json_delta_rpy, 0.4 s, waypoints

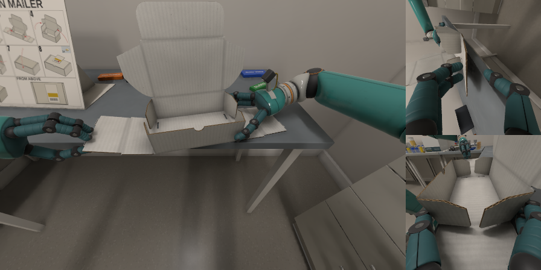R 490 -71 788, -20 93 -32, 98 20 -1, 126, tips 0 -79 143, 12 85 140, -12 80 143. L 395 269 793, 35 -82 -46, -9 45 -89, 37, tips 0 28 145, 12 -27 146, -12 -26 146. Base. Head 0 45. Camera 189 0 1018, 71 0 -71, 0 -100 0

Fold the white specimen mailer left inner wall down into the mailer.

{"right": {"position": {"x": -0.3, "y": 0.2, "z": -0.9}, "rotation": {"roll": 0.0, "pitch": 0.1, "yaw": 0.0}, "thumb": {"thumb_x": 0.0, "thumb_y": 3.9, "thumb_z": 1.8}, "index": {"index_x": 0.0, "index_y": -3.3, "index_z": 1.9}, "middle": {"middle_x": 0.0, "middle_y": -3.4, "middle_z": 2.0}}, "left": {"position": {"x": 4.6, "y": -24.2, "z": -5.8}, "rotation": {"roll": 0.3, "pitch": 0.2, "yaw": -0.1}, "thumb": {"thumb_x": 0.0, "thumb_y": -0.5, "thumb_z": -0.2}, "index": {"index_x": 0.0, "index_y": -0.7, "index_z": -0.1}, "middle": {"middle_x": 0.0, "middle_y": 0.2, "middle_z": -0.4}}, "base": {"forward": 0.0, "left": -0.1, "turn_left": 0.0}}
